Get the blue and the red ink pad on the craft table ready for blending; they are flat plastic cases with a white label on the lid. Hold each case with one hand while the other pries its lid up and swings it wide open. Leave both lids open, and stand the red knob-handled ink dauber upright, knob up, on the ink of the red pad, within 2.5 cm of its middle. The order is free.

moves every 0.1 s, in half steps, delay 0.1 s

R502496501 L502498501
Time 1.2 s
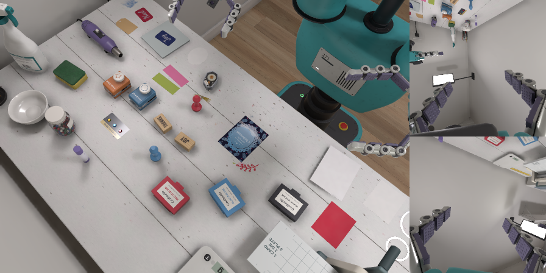C564 R497633381464514408593496464116e578549450 L564614317402515510493520402116e658548389

R502502501e498506499 L502502501
R502516501e498520499 L502516501e499520497
R502536501e494538499 L502534501e499538497
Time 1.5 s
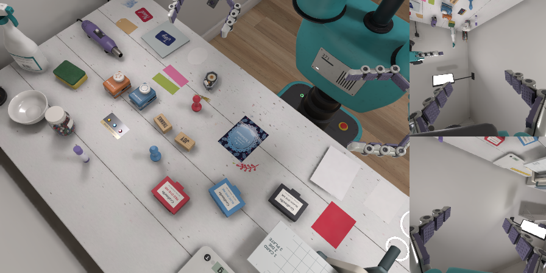C564 R497633381464514408593495464116e578549450 L563614317402515510493520402116e658548389

R502552501e489552499 L502552501e497550494
R502560501e484558496 L502560501e496556491
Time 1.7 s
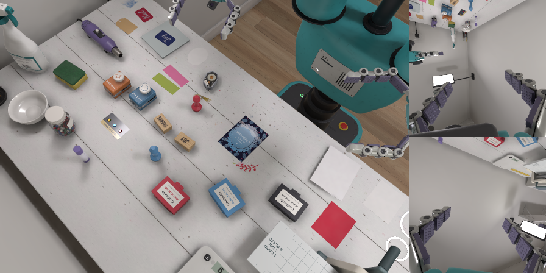C564 R497636381464514408593495464116e577552450 L564617317402515510493520402116e658550389

R502560501e486558497 L502560501e496556491
R502550501e500554500 L504550502e500554500
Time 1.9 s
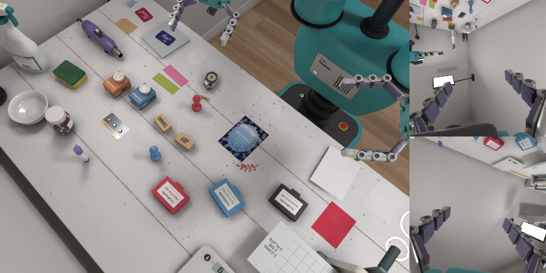C564 R497641381464513408593495464116e576557450 L563622317402515510493520402116e657555388

R502532501e514544503 L504532502e502546508
hold
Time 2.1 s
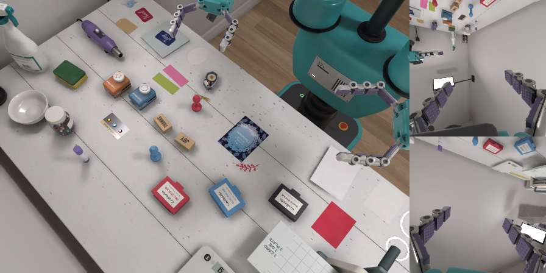C564 R497646381464513408593495464116e575561450 L563627317402515510493520402116e657559388

hold
hold
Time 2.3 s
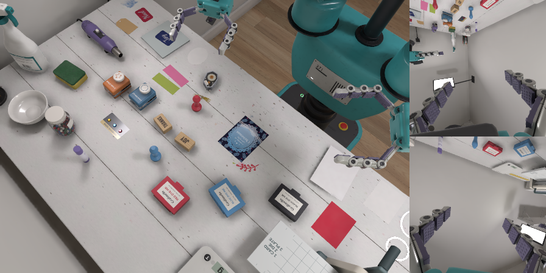C564 R497648381465514407593495464116e578564450 L564629317402515510493520402116e658563389

L500500500
hold
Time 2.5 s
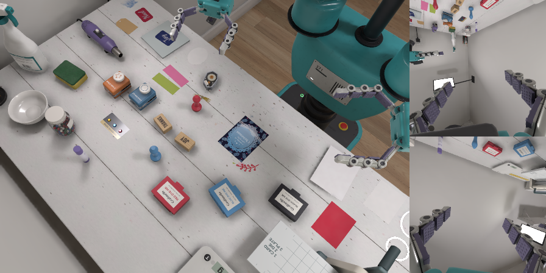C564 R497648381464514408593495464116e578564450 L564629317402515510493520402116e658563389

hold
R499502486506488510500 L490514502490506502460
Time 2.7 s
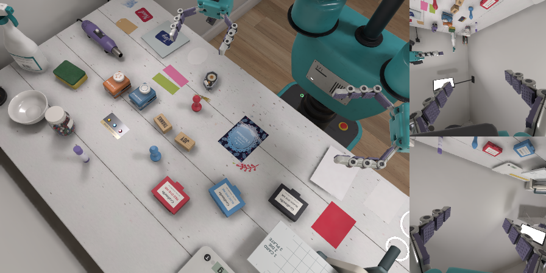C564 R497648381464514408593495464116e578564450 L563629317402515510493520402116e658563389

R495506470512474520500 L475530500479514505460
R489516449519458533500 L459548496467522507460
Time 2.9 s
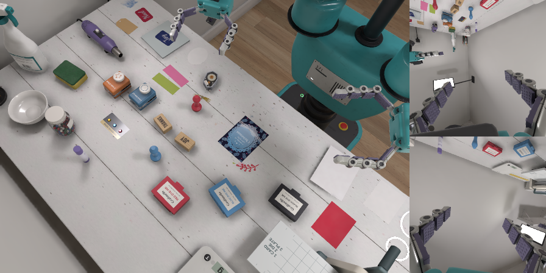C564 R497648380467514407594498466116e576565450 L563630317402515511491518402116e656563385

R486526438526448541500 L449558493459528510460
R486532433527440546500 L446564494451530510460
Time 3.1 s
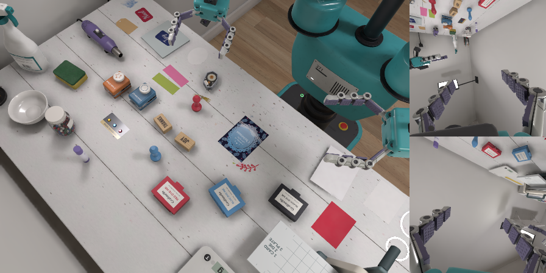C564 R496650376477517404597509478116e571566448 L559635317402514516485508401083e652564376

R487536432529438547500 L443566497449532511460
R487540432528436549500 L441570496447532510460
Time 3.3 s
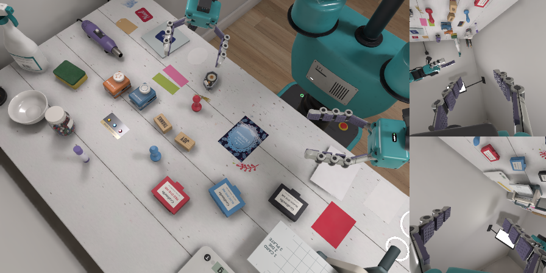C564 R495653370491523403597523496116e565568446 L554640316403513523476494403063e647567367

R485546426530436550500 L439574495447534510469
R483552423530436550500 L436578493447534510500
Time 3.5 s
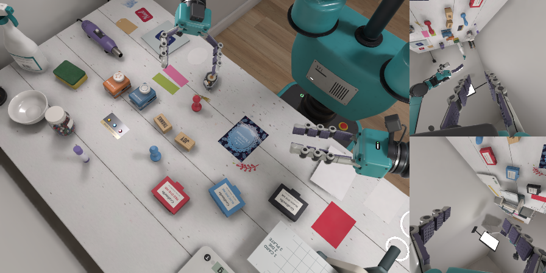C564 R493656364504530405592536516116e560571443 L549646316405514529468479408028e642570359

R482556420531438548500 L433580494449534511500
R482560420531438548500 L431582493450532509500
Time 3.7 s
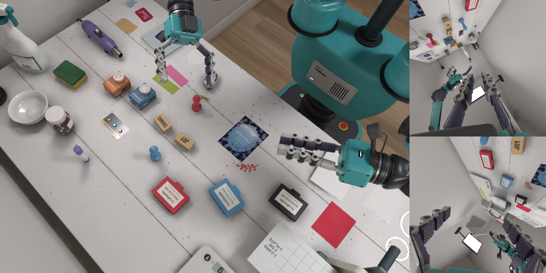C564 R492661357516540410581547535116e555574439 L544653315408516536460464416020e636575352

R480564419531438548500 L431586493450532509500
R481568417530438550500 L430586492447532510500
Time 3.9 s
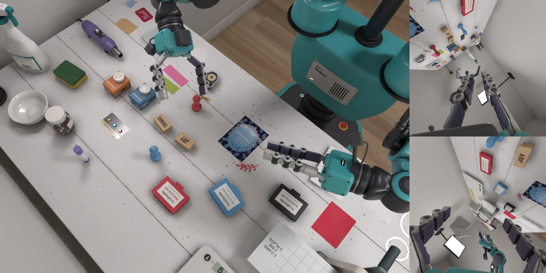C564 R490666351526550417566553553116e550577434 L538660315411519542454451426020e631580347

R479570416530438550500 L428588491447532510500
R477572415530438550500 L427588493447534510500
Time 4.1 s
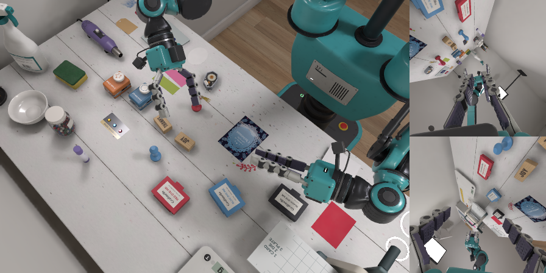C564 R489671346531558425553555564116e548579431 L533665314414522546451443435020e628583344

R477574415530438550500 L428588491447532510500
R476576417530438550500 L430588492447532510500
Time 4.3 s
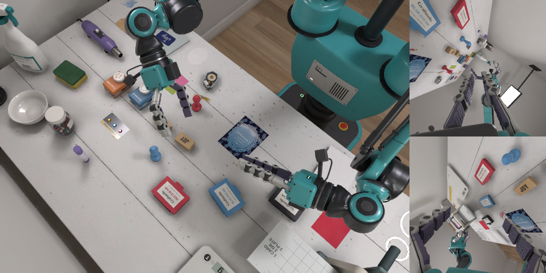C564 R486679337535571439526555579116e543587421 L525675313419528551446430453020e620591339

R477578420530438550500 L431586493449532511500
R478580422530438550500 L434586492449532511500
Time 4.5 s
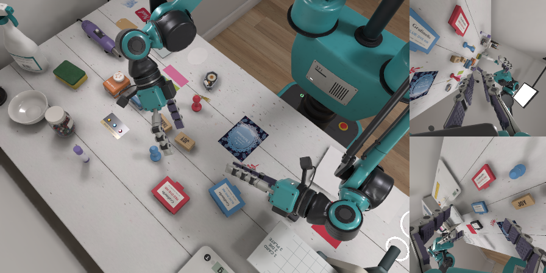C564 R484685330534581452504550587116e541593414 L520682312423533554445422469020e615597337

R479580425529438552500 L436582493449532511500
R480580428529440552500 L440580493447532510500
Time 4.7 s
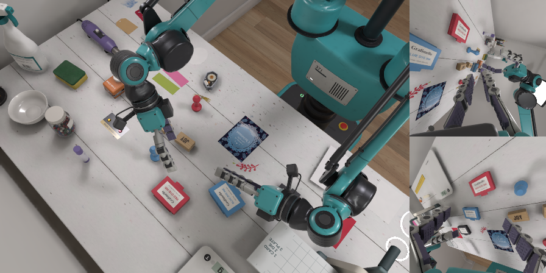C564 R482692323530589465481541589116e540600407 L514690311427538556446417486020e610603335

R480580432529440552500 L442576494447532510500
R480586432528442549500 L445576493450530509500
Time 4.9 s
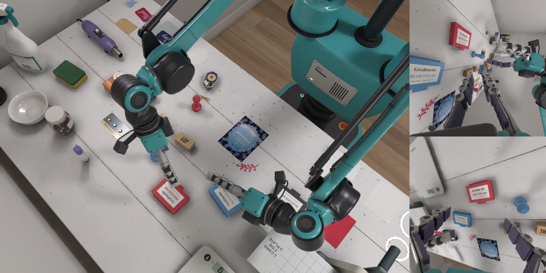C564 R480699317522595477461530587116e540607400 L509696311431545557448415503020e607608335

R479592434526446545500 L445576493454528509500
R481590442520456538500 L451570494462522507500
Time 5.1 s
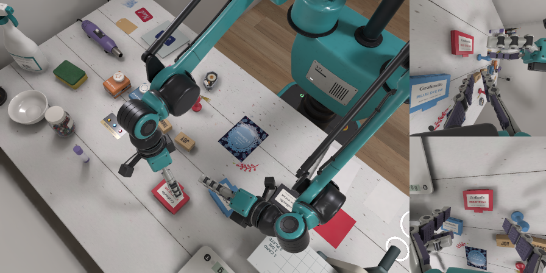C564 R479706312512599488443517580116e541616393 L504703310435551556451415520020e603613334

R484578453514468528500 L460558494472516505500
R492550473508482518500 L476536498
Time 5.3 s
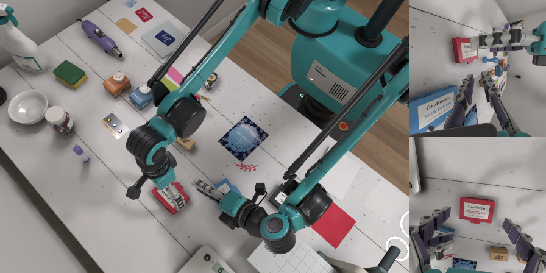C564 R477714307503600495432506573116e541624388 L500709309437555555455417532020e600617334

L490516502492504502500
R501506498
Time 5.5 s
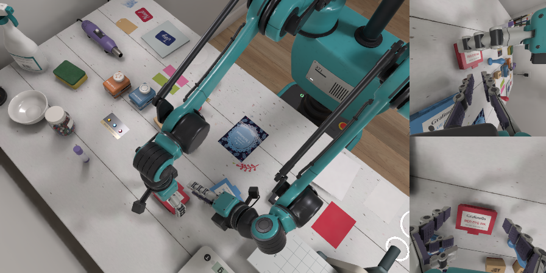C564 R476719304499600498428501569116e542628387 L498712309438557554456418537020e599619334

L502498501
hold
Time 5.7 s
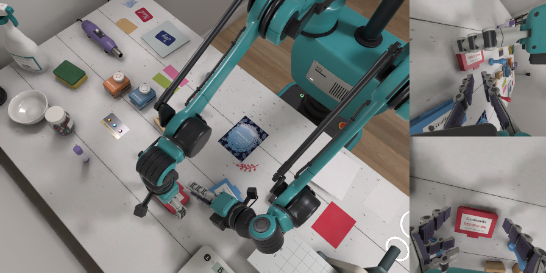C564 R476719304497600498428500569116e542628387 L498713309438557554457418538020e599619334

hold
hold
hold
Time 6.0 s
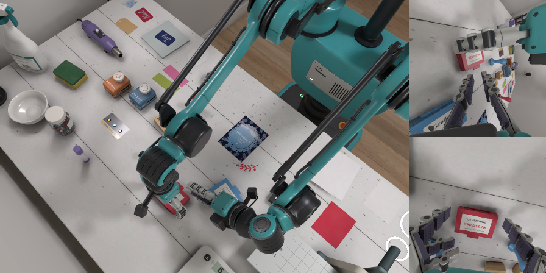C564 R476719304497600498428500569116e542628387 L498713309438557554457418538020e599620334

R501494503 L502492501
R501492503
hold
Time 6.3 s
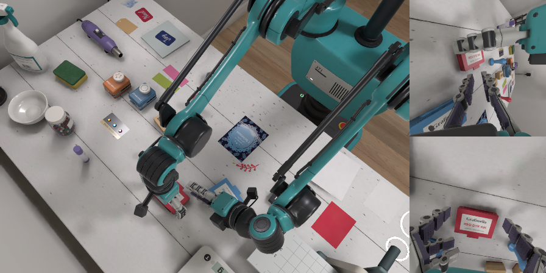C564 R476719304497600498428500569116e542628387 L498712309438557554457418538020e599619334

hold
hold
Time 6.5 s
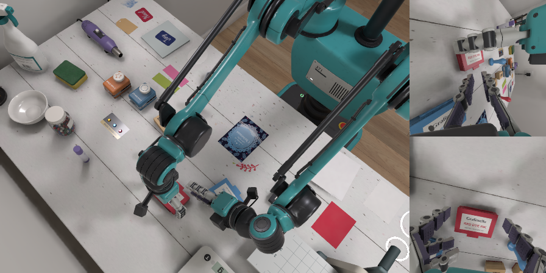C564 R476719304497600498428500569116e542627387 L498712309438557554457418538020e599619334

hold
R502512501 L497514505
R500526500 L494532508
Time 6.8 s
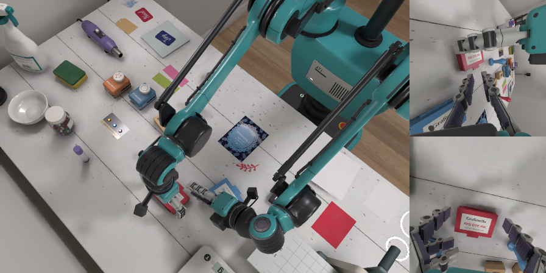C564 R476719304497600498428500569116e542627387 L498712309438557554457418538020e599619334

R500526500 L489540512
L486536513
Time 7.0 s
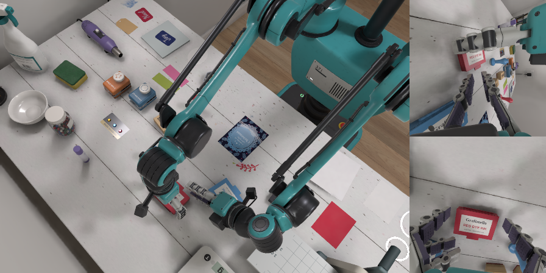C564 R476722304497600498428500569116e542630386 L497717310438557554457418537020e598622334

L484522517
R501496503500500500473 L483510518
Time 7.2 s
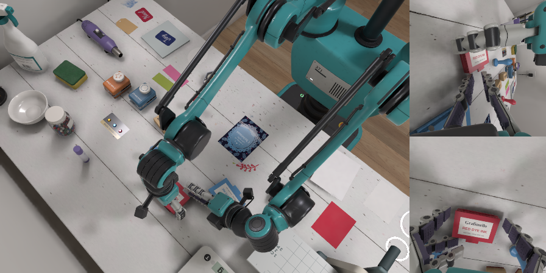C564 R476723304497600498428500569116e541630386 L495719311438557554457418537020e597624334

R501496503 L483502518
L482500517
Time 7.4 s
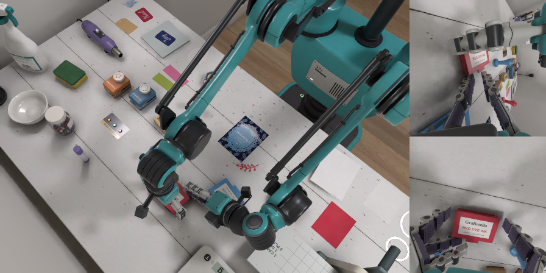C564 R476722304497600498428500569113e541630386 L494719312438557554457418537020e596625334

L485498515
L487496511
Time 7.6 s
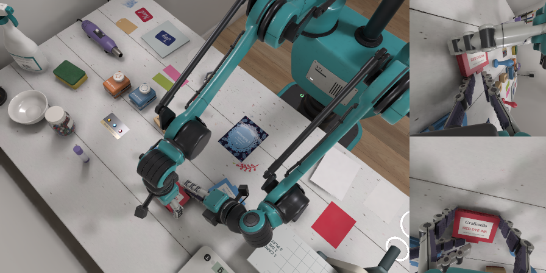C564 R476722304497600498428500569094e541630386 L493720313438557554457418538020e596625335

L493492510
R502498501498500499494 L497484505
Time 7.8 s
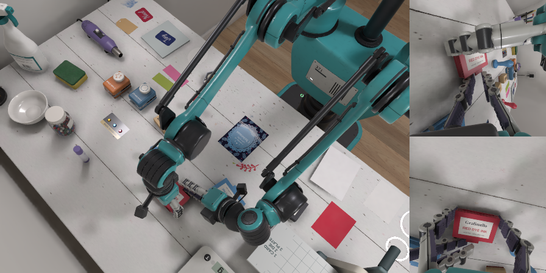C564 R476722304497600498428500569094e541630386 L492719314438557554457418538020e595625336

L498476504
L500468500
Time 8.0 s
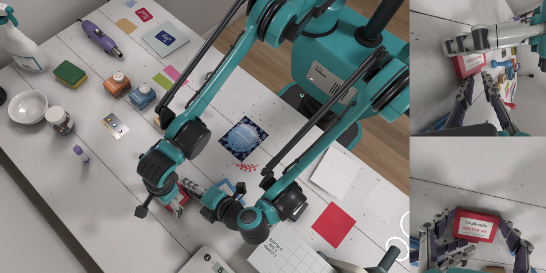C564 R476722304498600498428500569094e541630386 L491718314438557554457418538021e595624336

L496460498
R502500501499500502500 L494452494
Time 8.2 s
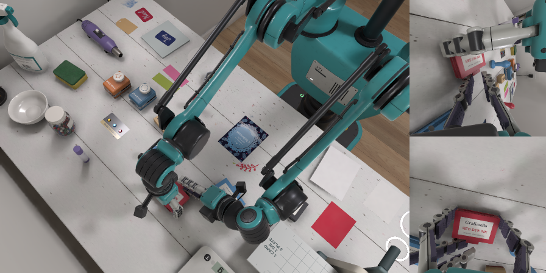C564 R476722304499600498428501569095e541631386 L491716314438558554456418538021e596623337

R502500501 L490450490
L487452486
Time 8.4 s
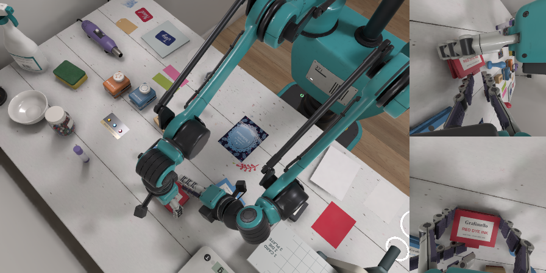C564 R476722304498600498428500569095e541630386 L490712313438558554456418538021e596621337

L489462487
L495474488
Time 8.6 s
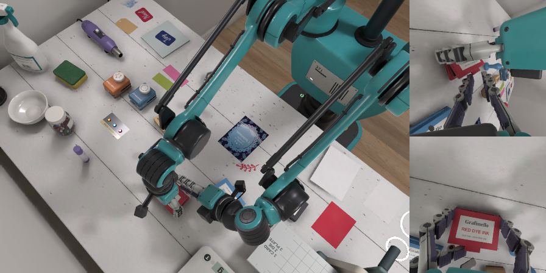C564 R476722304498600498428500569094e541630386 L489709312438558554456418538021e596620337

L524484477
R502500501500500500513 L555490457498500499500
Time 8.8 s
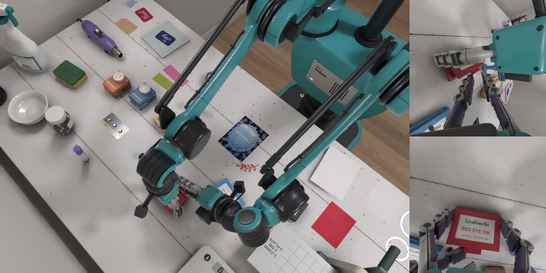C564 R476722304497600498428500569094e541630386 L489708312438558554457418538020e596620337

L585492434492502494500
R502498501497500501500 L593490423487506486500
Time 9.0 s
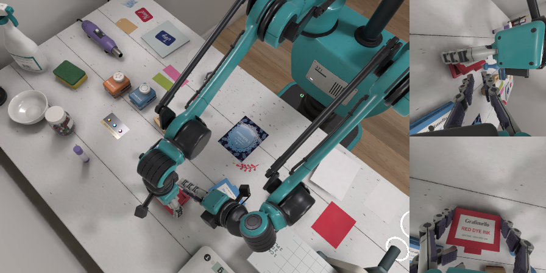C564 R476722304497600498428499569094e541630386 L496707306439559553456419539020e600618335

R508498506489500508500 L573488439483510482500
R513492514479500518500 L545486463484510480500
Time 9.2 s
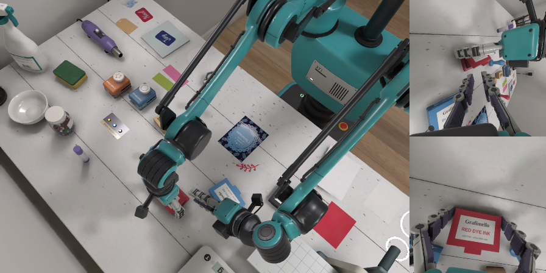C564 R476723304497600497428500569108e541630386 L501707301442562552454422542020e601616334

R520490522472500526500 L524486485483510482500
R523488524469500529500 L512486495484508483500
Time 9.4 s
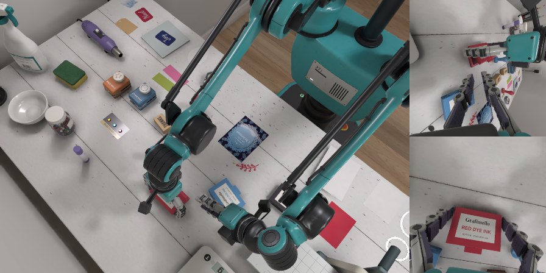C564 R477722306489599489428500569108e544618389 L505705298448569550450428548020e603614333

R523490526468500530500 L507486499483508484500
R522492523468500530500 L505486498483508484500
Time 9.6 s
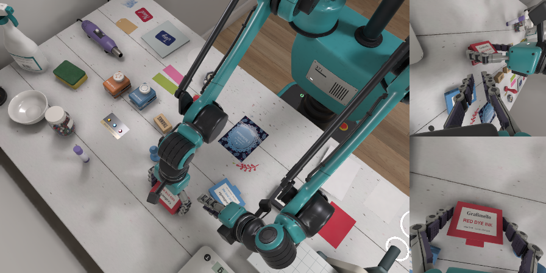C564 R479722307481596480428500569108e547610392 L506705298452573548448432552020e603613335

R522492523468500530500 L502488501483508484500
R522494523471500530500 L501488503483508484500
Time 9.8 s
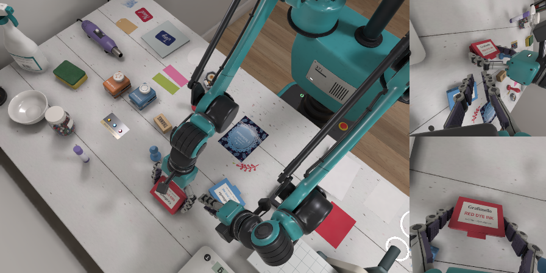C564 R480722309475593473428500569108e548607393 L506704297456577547447436555020e603612335

R522494523471500530500 L499488506483508486500
R522496523470500531500 L496488507483508486500
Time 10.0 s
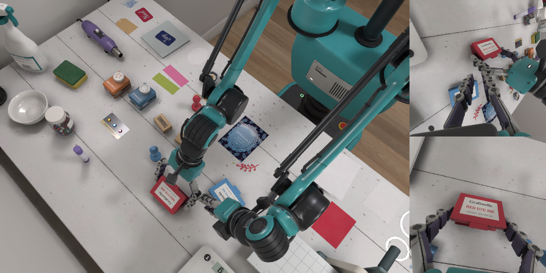C564 R482722311465586464428500569108e551602395 L506703298461581543445442561020e602611337

R523498524468500530500 L495488509483508486500
R522498523471500530500 L495488509484508487500
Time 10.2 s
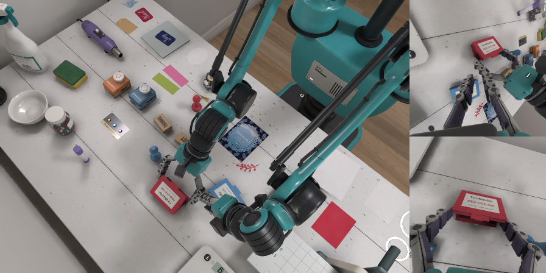C564 R484722313458579456428500569108e552600395 L506702298466585540445447565020e601610339

R517498516478500520500 L496490507487506491500
hold
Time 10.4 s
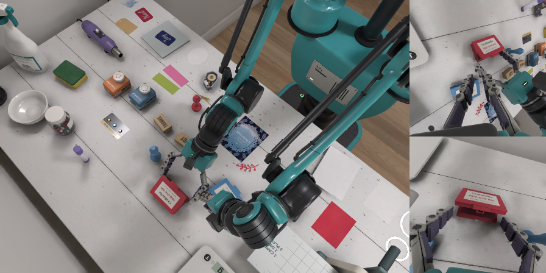C564 R485722314453574451428500569108e552600395 L505702299469587538444451567020e600610340

hold
hold
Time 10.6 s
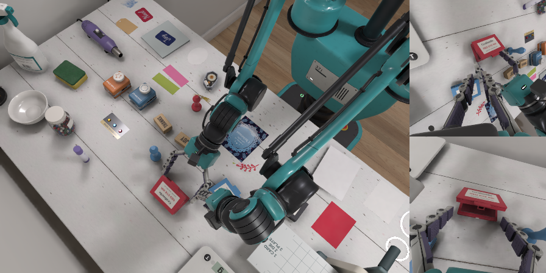C564 R486722315451571449428500569108e552601395 L505702299470588536444453569020e600609341

hold
R501496503502500501483 L473500529501500498500
L445506557503500499500
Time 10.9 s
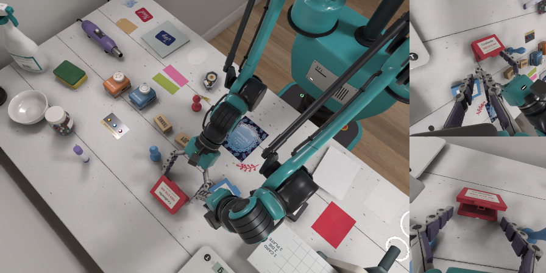C564 R486722315451571449428500569108e552601395 L505702299470588536444453569020e600609341

L426516574
R499496502 L426528574
